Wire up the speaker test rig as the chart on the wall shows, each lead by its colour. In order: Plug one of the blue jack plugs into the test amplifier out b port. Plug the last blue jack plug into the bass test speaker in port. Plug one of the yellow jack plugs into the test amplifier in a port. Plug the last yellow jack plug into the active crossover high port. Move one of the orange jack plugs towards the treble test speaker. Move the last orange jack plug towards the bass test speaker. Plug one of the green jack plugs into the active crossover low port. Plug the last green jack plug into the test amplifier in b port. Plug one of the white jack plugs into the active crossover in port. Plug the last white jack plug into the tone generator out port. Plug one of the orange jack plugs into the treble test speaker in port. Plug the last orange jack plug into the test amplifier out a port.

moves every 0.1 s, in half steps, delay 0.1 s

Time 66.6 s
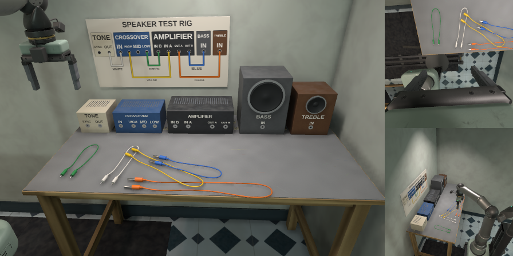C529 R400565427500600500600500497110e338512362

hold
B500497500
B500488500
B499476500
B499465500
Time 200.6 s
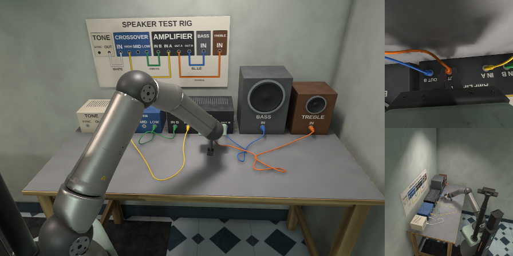C529 R517645505505550586400500506014e462559405

R503500525
R503500528
R503500528
R502500530501502498500
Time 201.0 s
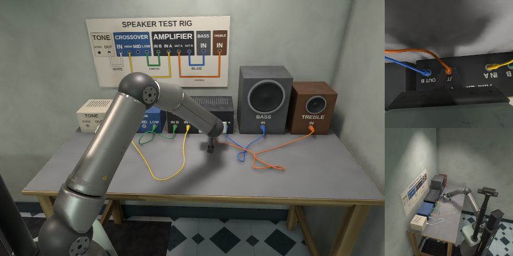C529 R517645507505551586400499506014e463561407

R503500528
hold
R503500507
R502500501
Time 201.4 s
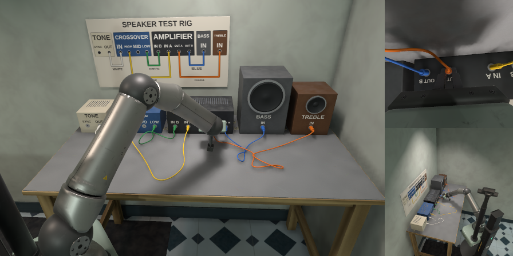C529 R517645510505551586400500506014e463561408

R501500498e495500504
hold
hold
hold
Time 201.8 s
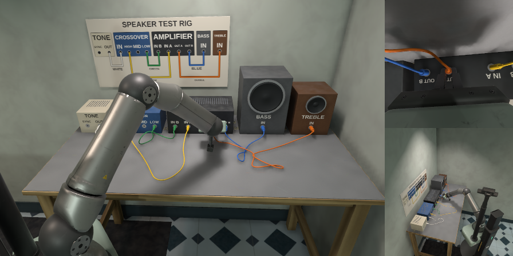C529 R517645510506550586400500506014e462561408

hold
R502500497
hold
hold
R502500497500500500512
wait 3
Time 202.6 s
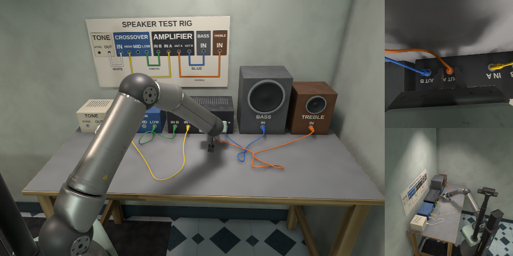C529 R517645509506550586400500506026e463561408

R499498497
R498492492
R498484485
R498470473
R497456460500500500540
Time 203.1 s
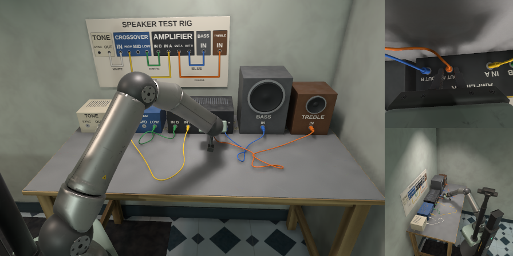C529 R517643507506550586400500506026e461558405

R496448450500500500540
R498442444500500500540
R497434434500500500540
R494428427500500500536
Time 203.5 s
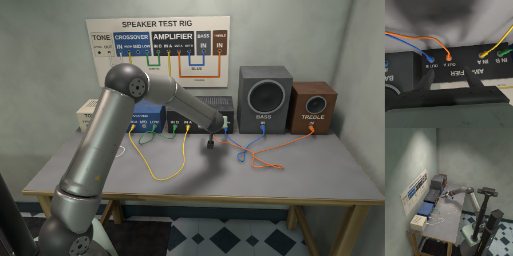C529 R516631495506550586400500507088e456549394

R495430430
R497440441
R497458460
R498476477
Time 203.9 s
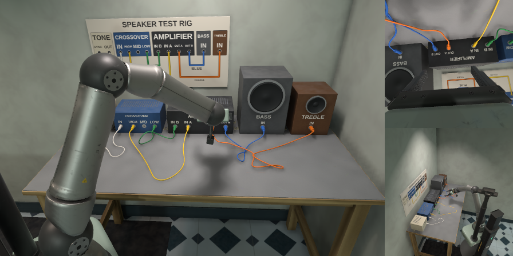C529 R516617481506550586400500507109e449541383

R499490490
hold
hold
hold
